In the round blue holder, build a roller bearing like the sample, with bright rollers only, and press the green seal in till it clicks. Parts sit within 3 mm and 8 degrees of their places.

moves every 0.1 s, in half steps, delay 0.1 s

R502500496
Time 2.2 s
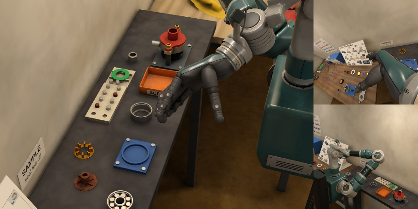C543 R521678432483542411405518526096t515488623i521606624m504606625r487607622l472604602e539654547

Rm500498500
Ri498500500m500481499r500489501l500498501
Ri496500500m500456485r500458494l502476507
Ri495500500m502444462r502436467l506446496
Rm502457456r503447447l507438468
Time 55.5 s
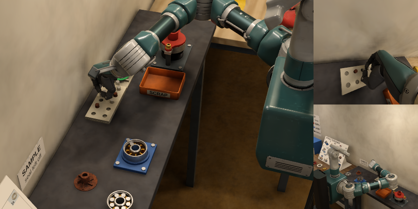C543 R467752532489599498440495580002t518534606i518557608m507545565r490541558l478541552e540700577

R549478405500474500500
R549484402500470500500
R549490402500470500500
R551494401500470500500
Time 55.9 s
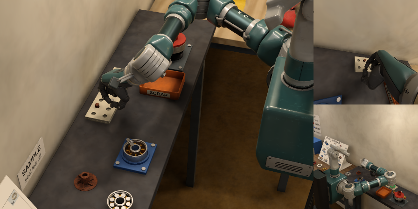C543 R477747513489599496426495567002t518534606i519557608m507545565r490542557l478541552e536697573

R551498401500470500500
R549502402502470499500
R549506405500474500500
R543510415499478498500
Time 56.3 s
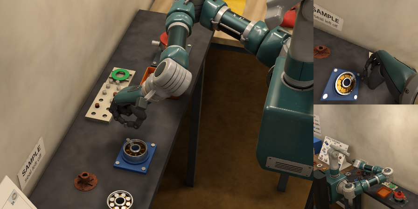C543 R487747492490599494413494550002t518534606i519557608m507545565r490542557l478541552e529696564

R536514430499482498500
R523518457
R510520479500496500500
R503520493
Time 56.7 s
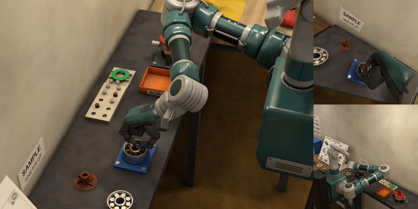C543 R494750478491599493408495539002t518534606i519557608m507545565r490542557l478541552e522696554

R501518497
R502518499
R502516499t500502499i500497498
R502510499t500501500i500499500
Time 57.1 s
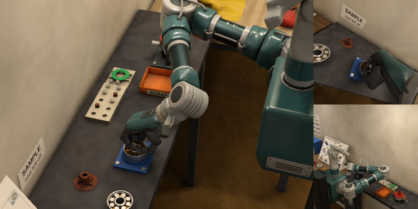C543 R495754477491599492408495538002t518534606i519557608m507545565r490542557l478541552e522699554

Rt500499500i500501500
R501500497t500498500i500501500
Rt500497500i500502499
Rt500497501i500502500
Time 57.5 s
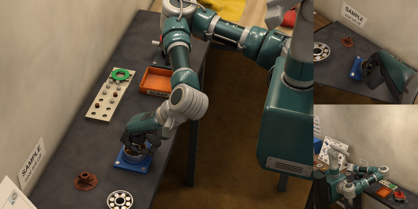C543 R495755478491599492408495538003t518533606i518558608m507545565r490542557l478541552e522699554

Rt500494502i500507500m500500501r500500501l500499501
Ri499506500m500499505r500500502l501498503
Rt499494501m500500506r500498506l500499503
Rt499496500i499501500m499500506
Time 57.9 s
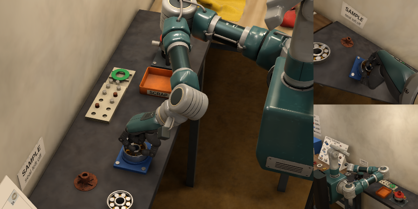C543 R495755477491599492408495538010t518529607i518564608m507544566r490542558l478540553e522699554

Rm499500505r500500504l500500502
Rt500498500r500500502
Rr500500502l500500502
Rr500500502l500500502
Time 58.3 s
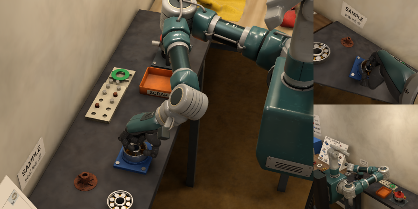C543 R495755477491599492408495538014t517526606i517565608m506544573r490540564l478540557e522699554

Rr500500502
R502498499t500500501
R499488503t500503500m500500501l501500501
R495476510500498500500t500504500
R487474535500494500500
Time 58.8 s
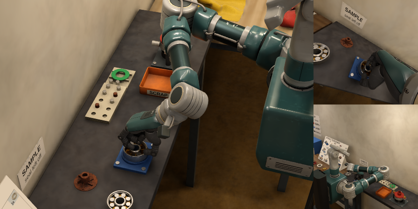C543 R494753478491599492408495538013t517527607i517565608m506544574r490540566l478540559e522699554

R478480562500492500500l500499501
R469486586500490500500
R462492597500488500500
R460496601500486500500
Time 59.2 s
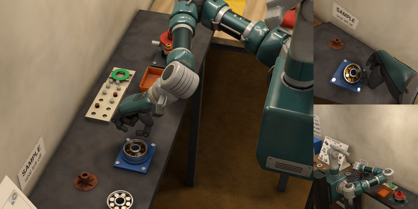C543 R490750490492599492406495533010t517529607i517565608m506543574r490540566l479539559e531697567

R460500601500486500500
R460504601498486501500
R460508601498486501500
R462512597501488502500
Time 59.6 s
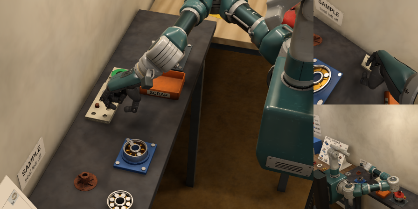C543 R481750512493599491403495523010t517529606i517565608m506543574r490540566l478539560e549700584

R466514588501490502500
R474512567500492500500e539506520
R483508544
R493504519
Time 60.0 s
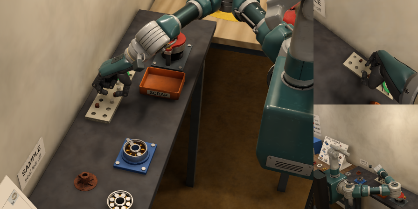C543 R474753532494599490401495515010t517529606i517565608m506544574r490540566l478539560e561703591

hold
R502498499501500502500
hold
R501500497
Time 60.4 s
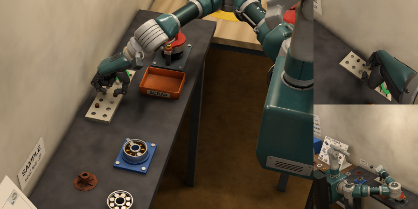C543 R473753534493599490401495515010t517529606i517565608m506544574r490540566l478539560e562703592

R503508493
R504518491
R504522491
R502522492
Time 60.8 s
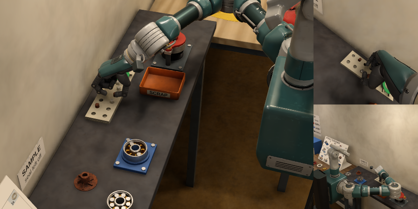C543 R473755533493599490401495515010t517529606i517565608m506544574r490540566l478539560e562704592

R501522494
R501522497
R502514499
hold
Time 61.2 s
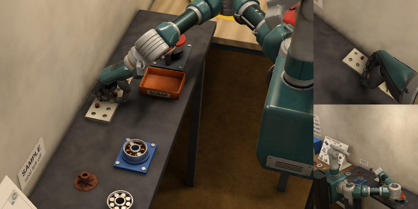C543 R474760533493599490401495515010t517529606i517565608m506544574r490540566l478539560e561706591

hold
R501498497t500502500i500497500
Rt501504500i501494500
hold
Rt500503500i501494500
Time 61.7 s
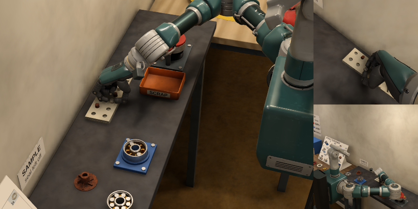C543 R474761533493599490401495515006t518532607i518562608m506544574r490540566l478539560e561706591

Rt500502500i501494500
Rt500502500i501494500
Rt500498500i500499499
Rt500501498i500498497m500500498r500500498l501500499
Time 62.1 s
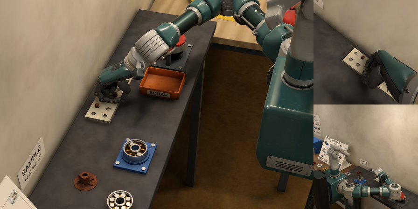C543 R474760533493599490401494515002t518533607i519557609m506544574r490540566l478539560e561706591

Rt500503498i500497497m500500497r500500497l501500497
Rt500505498i500496498
Rm500500497r500500497l501500497
Rm500500497r500500497l501500497
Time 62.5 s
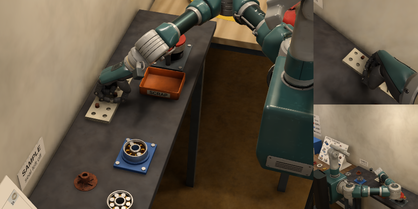C543 R474761533493599490401495515002t518534606i519557608m506544572r490540563l479539557e561706591

Rm500500497
Ri501496498m500500497r500500497l500500498
R501490497
R501480497m500500497r500501498l500501499
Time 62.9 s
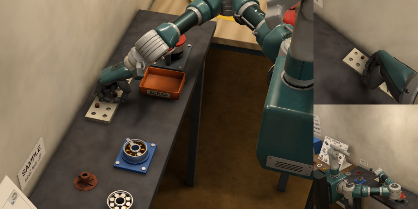C543 R474761533493599490401495515001t517534606i519557608m506544568r491540560l479539554e561706591

R503466493
R506456484500502500500
R513456456500506500500m500501499r499501499l500501499
R521460425502510499500
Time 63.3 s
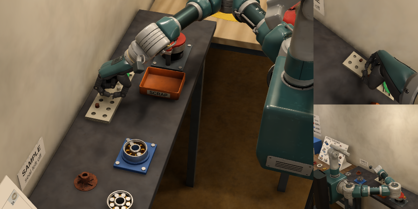C543 R474753531493599490401494516001t517534606i519557608m506544565r491541559l479540553e561704591

R527470405502512499500e438474462
R529480396500512500500e433472455
R529488394500514500500e425476441
R531492392500514500500e419482428
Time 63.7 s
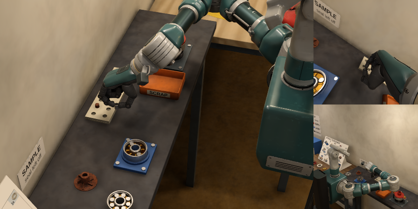C543 R479748514492599491403495523002t517534606i519557608m506545565r490542558l479541553e549698584

R530496391500514500500e417490422
R531502392500514500500e420492411
R528508402502512499500
R522512419502508499500
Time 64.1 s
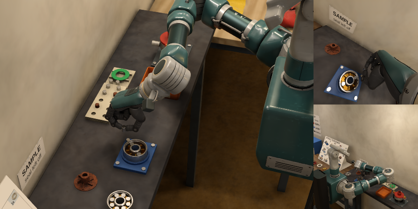C543 R485747489491599492406495535002t517534606i519557608m506545565r490542558l479541553e532695567

R515516450500506500500
R508520476
R502520492
R501520497
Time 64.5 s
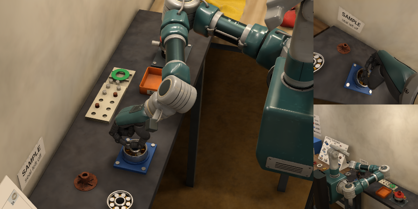C543 R488751479491599492408495538002t517534606i519557608m506545565r490542558l479541553e523696556

R501518497
R502516496t501502499i500497499r500501499
R501510497t500501500i500499500r500500499
Rt500499500i500501500r500499500
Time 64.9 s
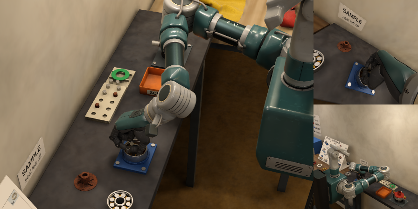C543 R488755479491599492408495538002t518534606i519557608m506545565r490542558l479541553e523698555

R502500499r500500501
Rt500497500i500502499
Rt500497500i500502499
Rt499494500i499507499m500500501r500500501l500500501
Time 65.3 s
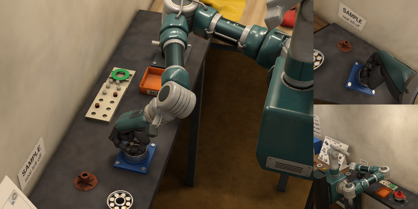C543 R488755479491599492408495538005t518532606i519559608m506545565r490542559l479541552e523698555

Rt499494501i499506500m500499505r500500502l500498502
Rt499494501i499504500m500500506r500501504l501498503
Rt500496501m500500506r500500504l501498503
Rm500500505r500500503l500500502
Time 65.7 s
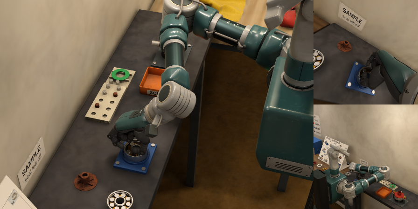C543 R488755479491599492408495538012t517527606i518565608m506544570r490542561l479539555e523698555

Rm500500502r500500502l500500502
Rm500500502r500500502l500500502
Rt500499501m500500501
Rr500499501l500500502
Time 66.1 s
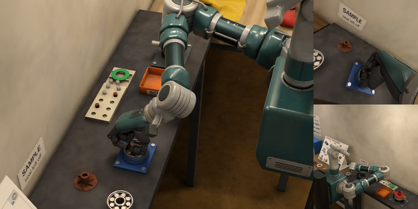C543 R488755480491599492408495538013t517526606i518565608m506544573r490542564l479538558e523698555

R501500497r500499501
R500490500t500499501
R498478508500504500500r500499501
R492474531500508500500t500502500
R485478555500514500500t500503500
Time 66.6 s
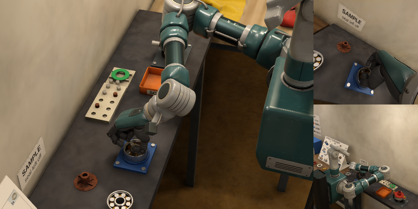C543 R487753480491599492408495539014t517526607i518565608m506544574r490541566l478539559e523697556

R479486579501518502500
R474490593501524502500
R472494598500526500500m500500501
R472498598500528500500
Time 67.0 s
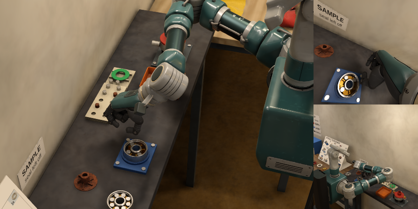C543 R483749496490599493414495550011t517528607i518565608m506544574r490540566l478539559e531696566

R472502598500528500500
R472504598502530499500
R472506598502528499500
R473510595501526502500
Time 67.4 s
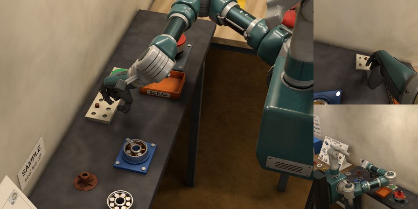C543 R477750518489599495426495567010t517529607i518565608m506544574r490540566l478539559e539697576

R475512592501524502500
R477512583501522502500
R482510561500516500500
R489508538500508500500
